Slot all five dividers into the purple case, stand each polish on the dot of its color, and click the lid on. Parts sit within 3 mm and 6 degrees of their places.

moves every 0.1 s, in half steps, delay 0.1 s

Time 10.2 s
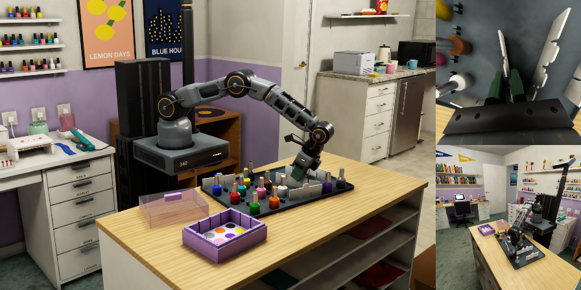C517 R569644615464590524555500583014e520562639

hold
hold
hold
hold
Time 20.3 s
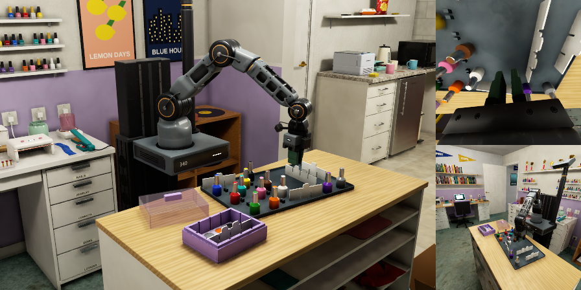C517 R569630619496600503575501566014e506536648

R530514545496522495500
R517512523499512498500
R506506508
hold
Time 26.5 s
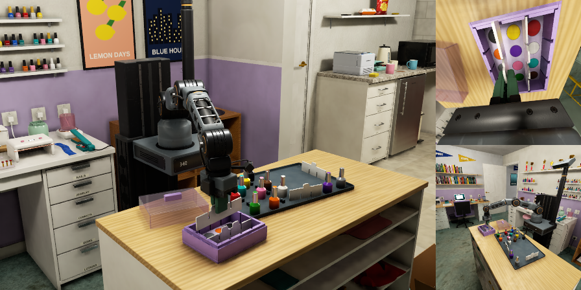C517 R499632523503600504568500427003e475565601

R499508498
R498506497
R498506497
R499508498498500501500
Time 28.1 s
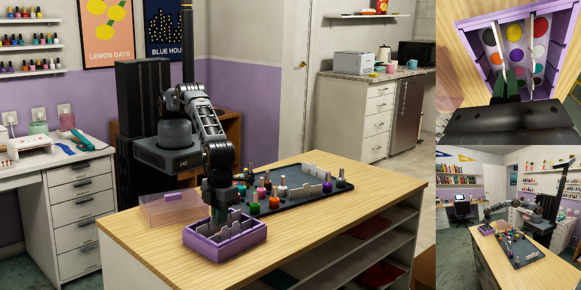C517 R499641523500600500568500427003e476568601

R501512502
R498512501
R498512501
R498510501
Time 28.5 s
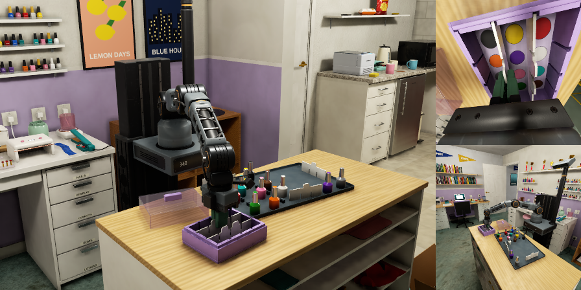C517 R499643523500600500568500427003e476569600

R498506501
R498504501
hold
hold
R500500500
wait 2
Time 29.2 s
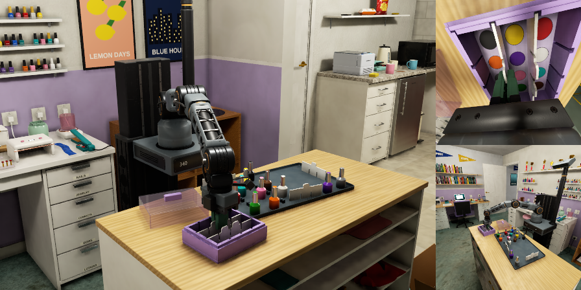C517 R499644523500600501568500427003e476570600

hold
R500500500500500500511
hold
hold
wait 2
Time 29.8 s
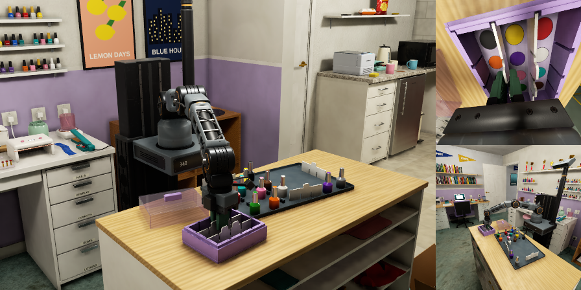C517 R499644523500600501568500427014e476570600

hold
R500490500
R501476502
R501458502
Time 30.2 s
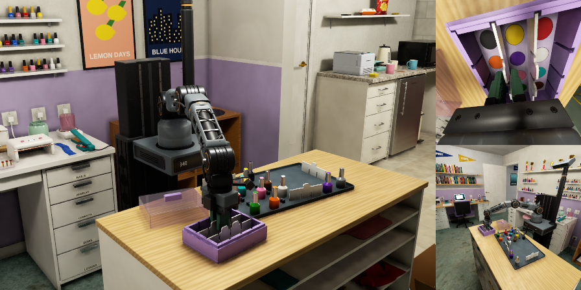C517 R499644523500600501568500427014e476569600

R501450502
R500466507502500499500
R501486519503502498500
R501494549505506494500
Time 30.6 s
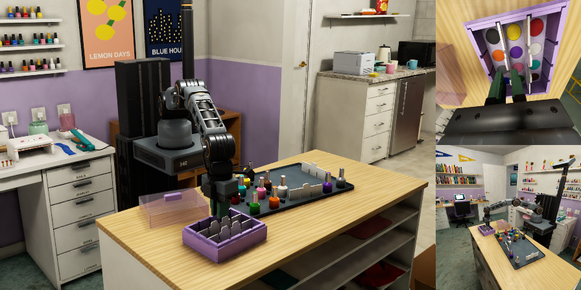C517 R499635524501600501568500427014e476564602

R501492582508508491500
R501488609510512487500
R503488622514514485500
R501488629513514483500
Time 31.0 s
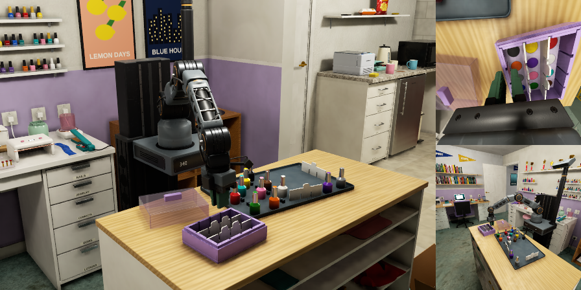C517 R500634540507600506563500423014e474548609

R501488629513512483500
R502488630514514482500
R502488630514514482500
R502488630513514483500
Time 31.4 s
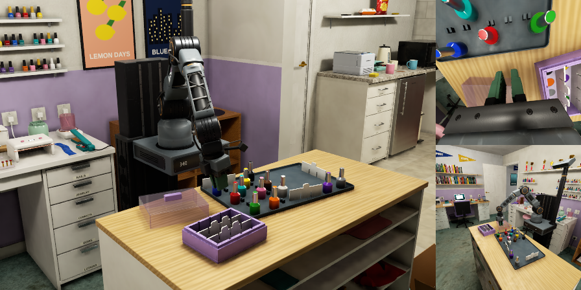C517 R500631568521597513555499416014e470530624

R502488630513512483500
R502488628511512482500
R503490625511514482500
R502498613510512483500
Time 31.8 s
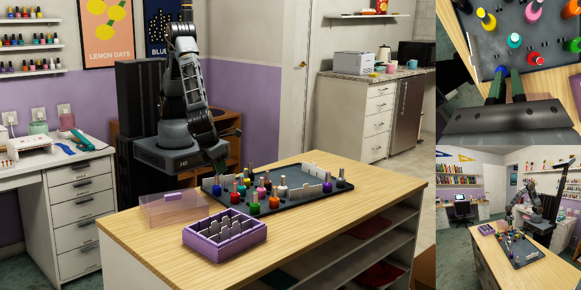C517 R501629596535592518546500411014e466519639

R501508596508508487500
R502514563506506491500
R501512532504504495500
R500508510
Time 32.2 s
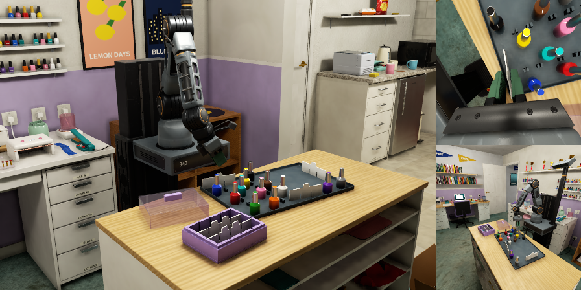C517 R501630616545587519539500408014e463515649

hold
R500500500
hold
R500500500
R502508499
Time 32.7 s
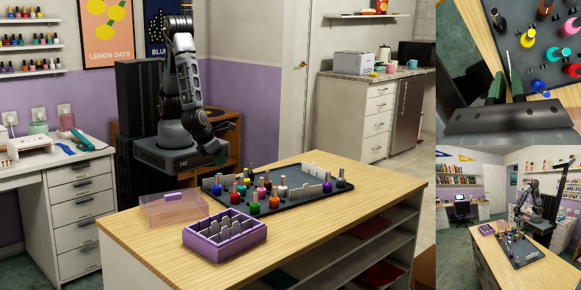C517 R501631618546586520539500408014e464515648

R502518499
R499534498
R499542498
R500536500
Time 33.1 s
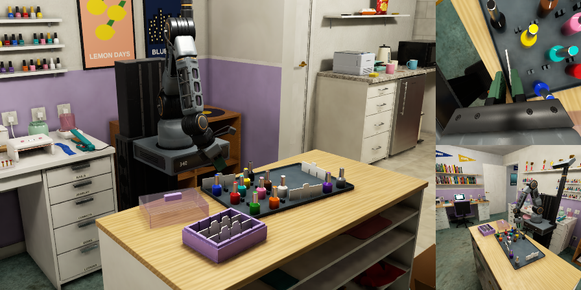C517 R501636617546586520539500408014e465517644

R500524500
R500512500
hold
hold
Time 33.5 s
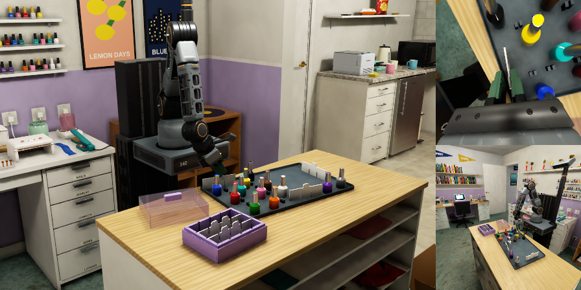C517 R502641617546586520539500408014e467520638

R500500500500500500486
R500500500
hold
hold
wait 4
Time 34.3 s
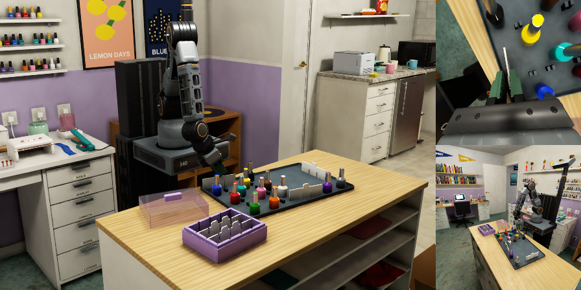C517 R502641617546586520539500408007e467520638

hold
hold
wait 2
R500488500
R500472500
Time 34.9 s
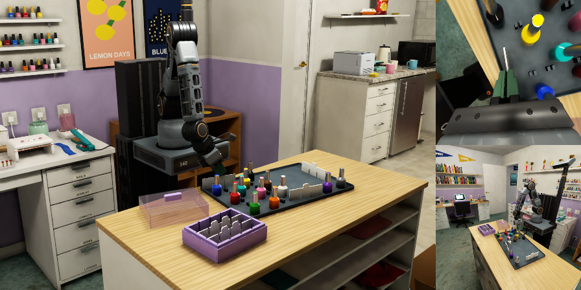C517 R502641617546586520539500408002e467520638

R499444498
R499420496
R499412478499506498500
R500420456502514499500
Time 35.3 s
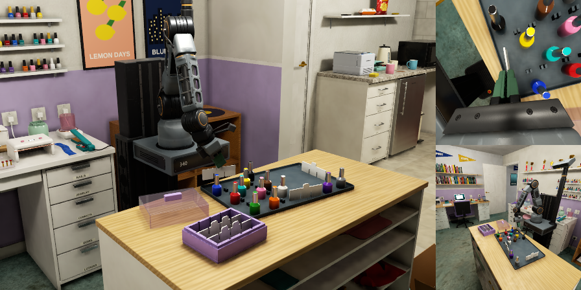C517 R501630617546586520539500408002e463515649

R499450421502526499500
R499480394500534500500
R498498377500540500500
R497504371500544500500
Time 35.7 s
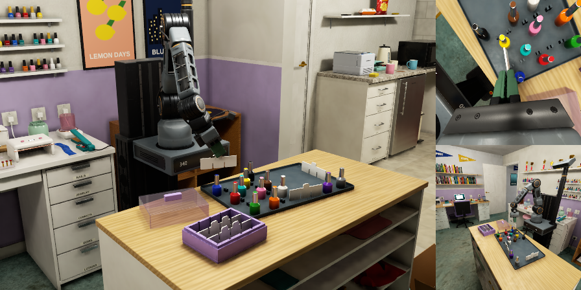C517 R501618602549586512522500403002e460514652

R495506369498544501500
R495506369498544501500
R495506369498544501500
R495506369497544500500
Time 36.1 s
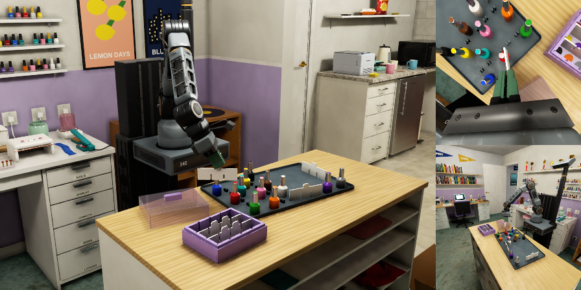C517 R500619574550587496491501400002e462520637

R495506369497542500500
R494508370499544498500
R493508369500544500500
R494506370498544501500
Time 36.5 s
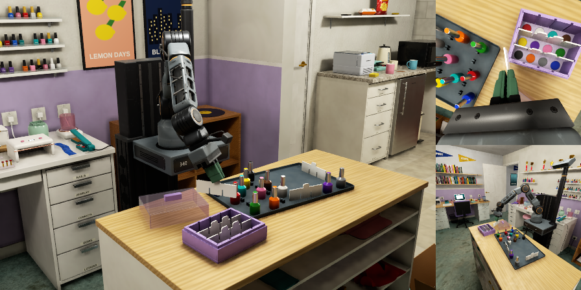C517 R499620546546587481460501408002e463529624

R494506375497542500500
R496508384497540500500
R495516409497530500500
R498520440497520500500
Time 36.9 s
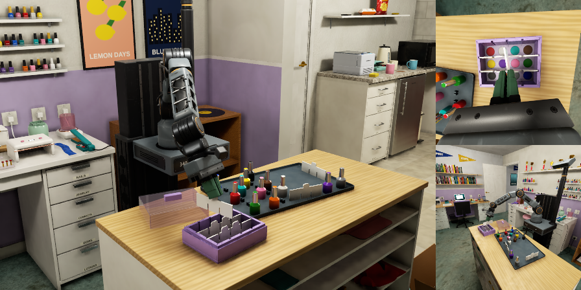C517 R497621519538587468434501425002e465543611

R499520468498512501500
R502516489
R502510499
hold
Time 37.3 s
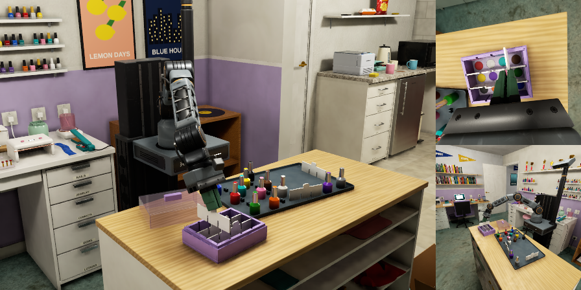C517 R496625510534587464427500432002e466551606

hold
hold
R500504500
R500510500
R500512500502498499500
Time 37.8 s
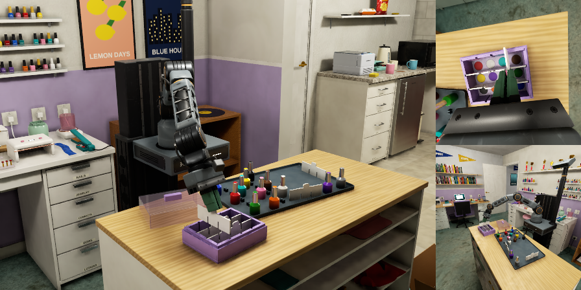C517 R496626510534587464427500432002e466551606

R500512500
R500512500
R500512500
R500510500
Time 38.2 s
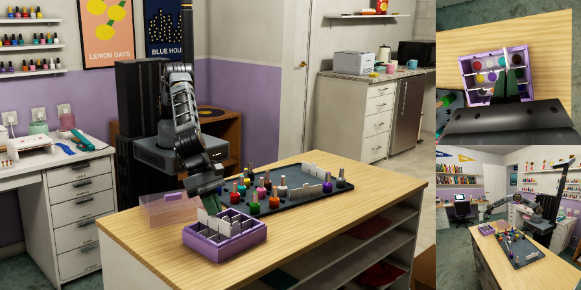C517 R496628510535587464427501431002e466552605

R500510500
R501512502
R501512502
R500512500
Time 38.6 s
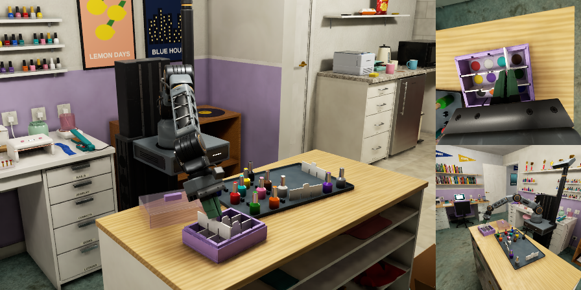C517 R496631510535587464427501431002e466553604

R500512500
R500512500
R500510500
R500510500
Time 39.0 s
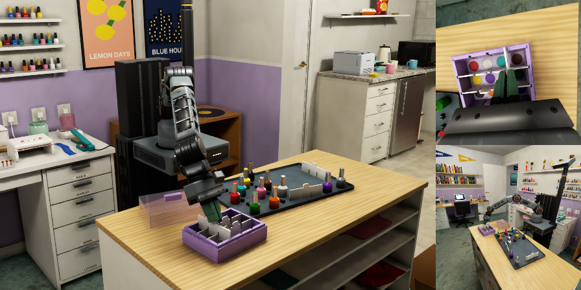C517 R497633510535587464427501431002e466555604

R500510500
R500510500
R500512500
R498512501
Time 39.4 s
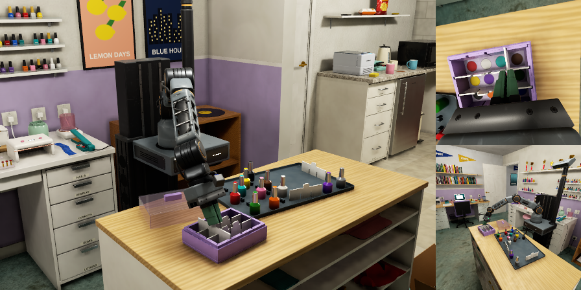C517 R497636510535587464427501431002e467556603

R498512501
R500512500
R500512500
R500510500
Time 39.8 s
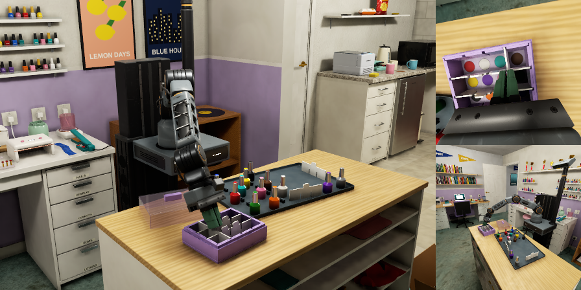C517 R497638510535587464427501431002e467557602

R500506500
hold
hold
R500500500
hold
hold
hold
R500500500500500500512
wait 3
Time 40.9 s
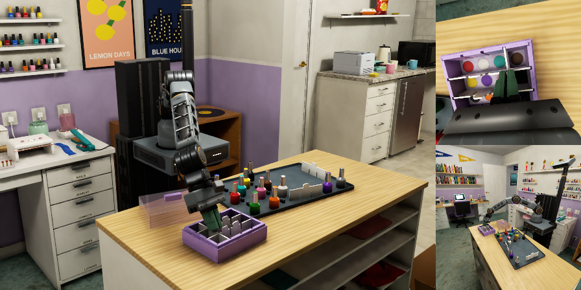C517 R496639510535587464427501431002e467558602

hold
hold
hold
hold
R500492500
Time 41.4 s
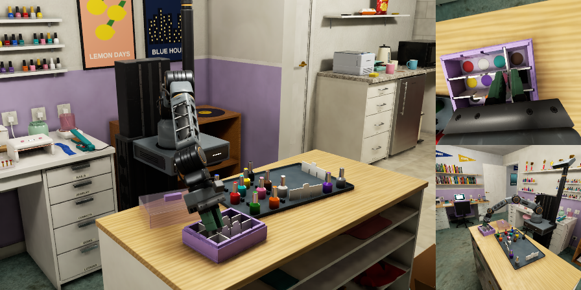C517 R496639510535587464427501431014e467558602

R500480500
R501468502
R505464504
R515476514500494500500
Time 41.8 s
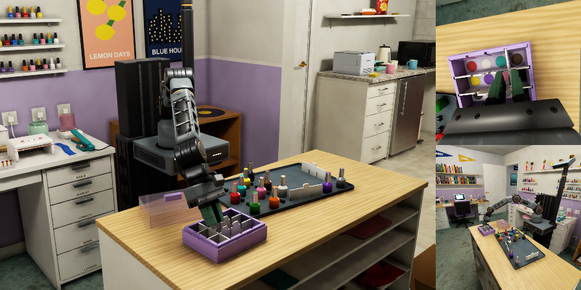C517 R497634510535587464427501431014e467556603

R530488530500486500500
R552496554500476500500
R573494573500468500500
R586494586500464500500
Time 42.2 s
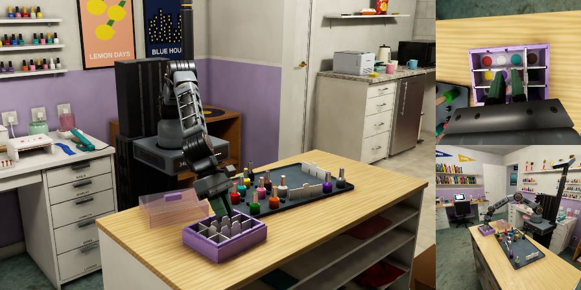C517 R505632519539587469437501422014e469550606

R588492589500462500500
R588492592500460500500
R589494593500458500500
R591494592502458499500
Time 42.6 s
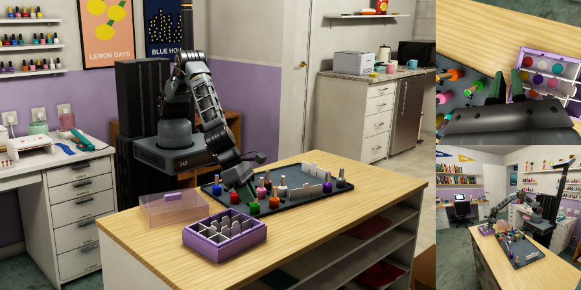C517 R524630538546587481462500408014e476542614

R591494592502460499500
R588492592500460500500
R588492592500460500500
R588494592502460499500
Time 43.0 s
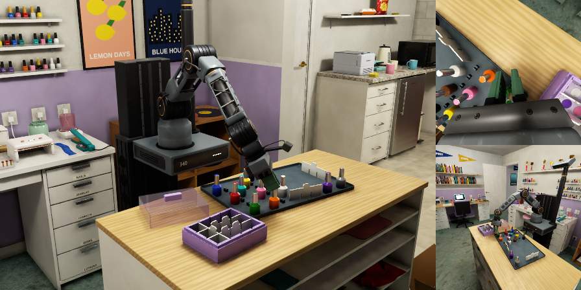C517 R544629558550587495491500400014e483539620

R588494592502460499500
R588492592502460499500
R587494590500460500500
R577506580500464500500
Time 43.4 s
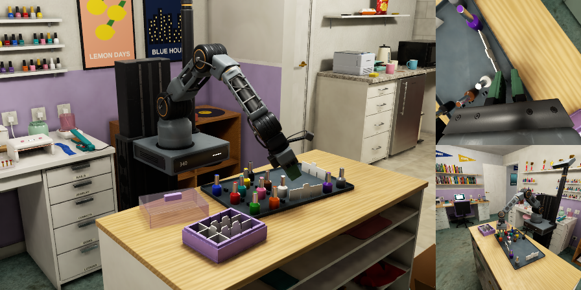C517 R563627578549586511521500402014e492538627

R562516566502472499500
R538518541502482499500
R520514520500490500500
R508508507
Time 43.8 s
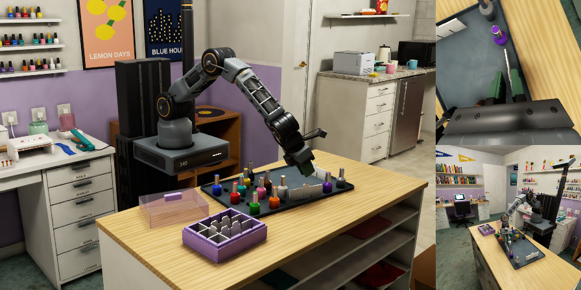C517 R575630590546586520539500408014e500542630

hold
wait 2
R500500500
R500502500
R498508501
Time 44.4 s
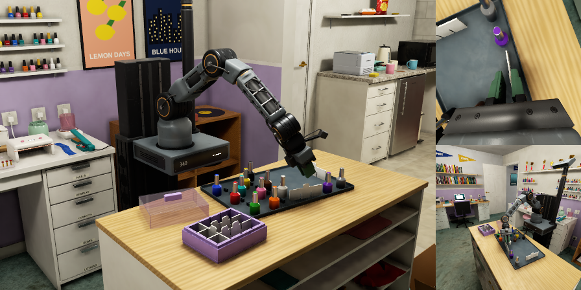C517 R575631591546586520540500408014e500543630

R498518501
R500532500
R500542500
R500538500
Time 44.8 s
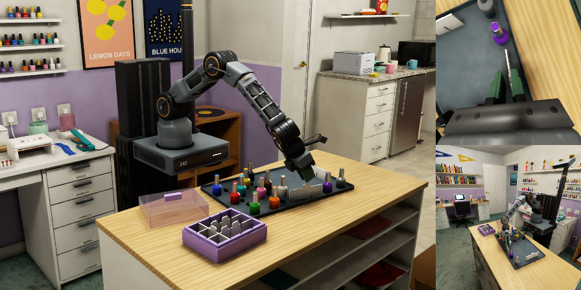C517 R575636591546587520540500408014e501544629

R500524500
R500510500
hold
hold
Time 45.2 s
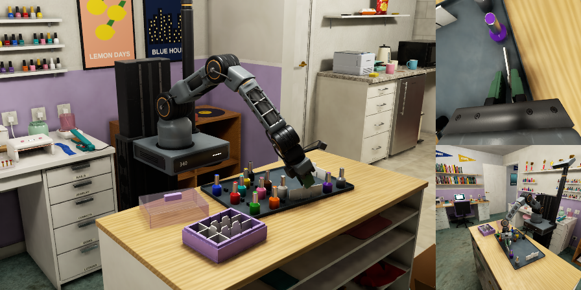C517 R575640591546586520540500408014e503547628

R498500501502500499486
hold
R499500498500500500500
hold
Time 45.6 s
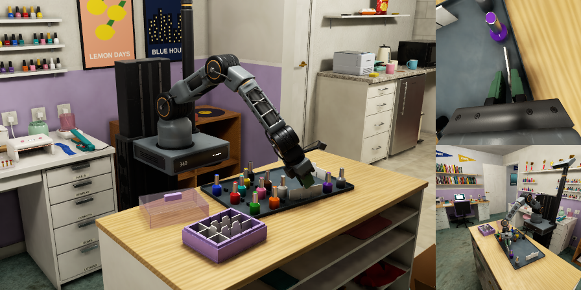C517 R575641591546586521540500408014e503547627

hold
hold
hold
hold
hold
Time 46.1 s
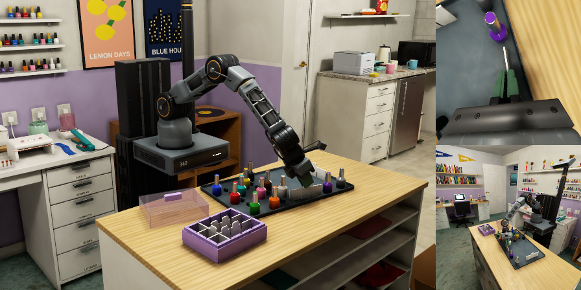C517 R575641591546586520540500408003e503547627

hold
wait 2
R500488500
R500472500
R500442500
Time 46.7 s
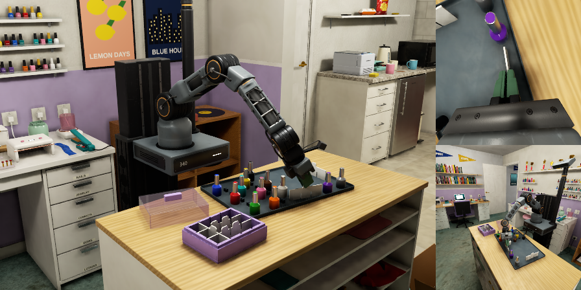C517 R575640591546586520540500408002e503547628

R498418497500502500500
R485412483500508500500
R467424465500516500500
R444454442500528500500
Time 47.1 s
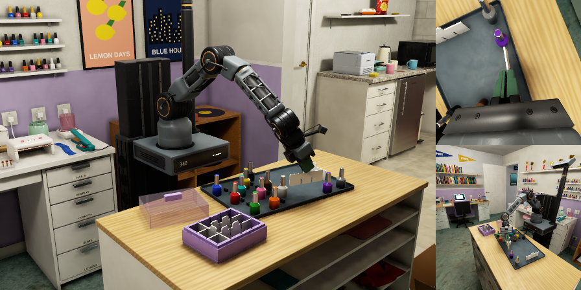C517 R574624590547586519537500407002e498539631

R427482422500538500500
R418496409500542500500
R413500405500544500500
R411502407500544500500
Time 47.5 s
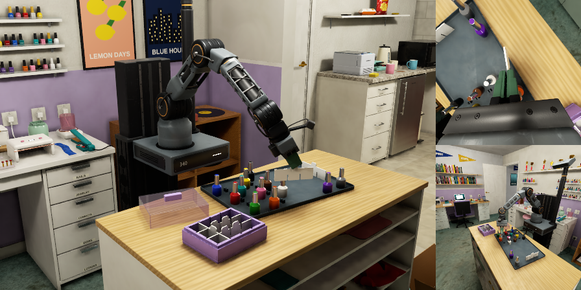C517 R559618574550586506512500401002e489534629

R410502405498546501500
R410502405500546503500
R410502405500546500500
R410502405500544500500
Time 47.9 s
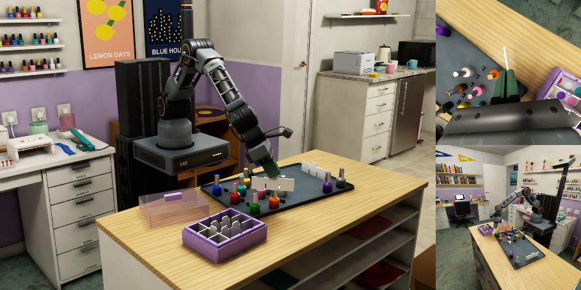C517 R539618554549586490478501402002e481534624

R410502405498544501500
R410502405498546501500
R409502408500546500500
R418502416500540500500
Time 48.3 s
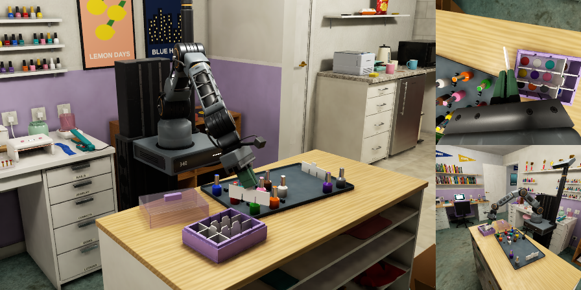C517 R520619533543586474447501415002e474538617

R433506430498534501500
R458518456498522501500
R479530478498510501500
R494528492498504501500
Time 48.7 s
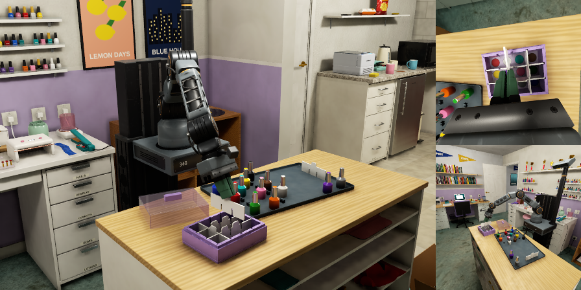C517 R505621519535586464428501431002e469543611

R502520499
R501510502
hold
hold
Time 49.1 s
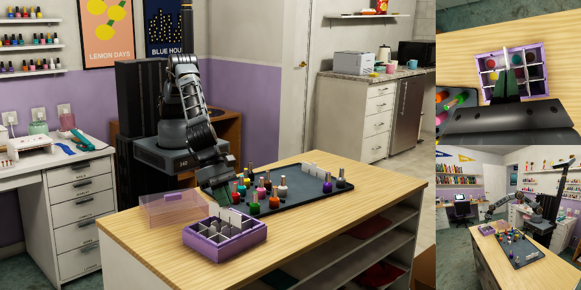C517 R504625518534586463427500432002e470545610

hold
hold
R501504502
R501510502502498499500
R500512500
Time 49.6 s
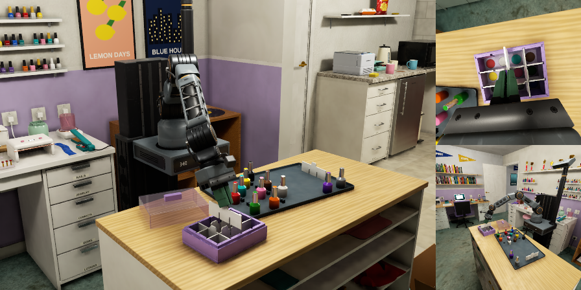C517 R504626518534586463427500432002e470545610

R499512498
R500510500
R500510500
R500512500
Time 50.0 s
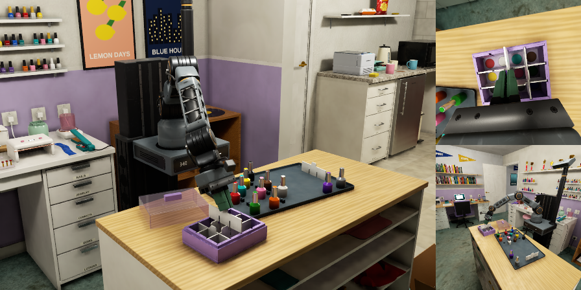C517 R504629518535586464427501432002e470547609

R500512500
R500512500
R500510500
R500510500
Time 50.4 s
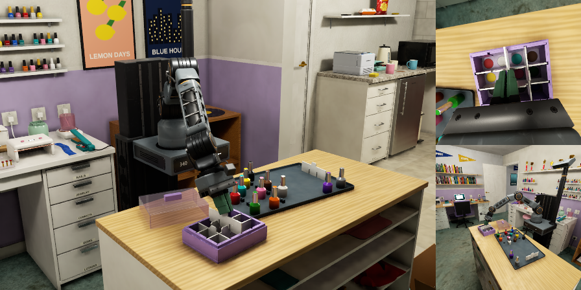C517 R504631518535587464427501431002e470548608

R500510500
R501512502
R500512500
R500512500
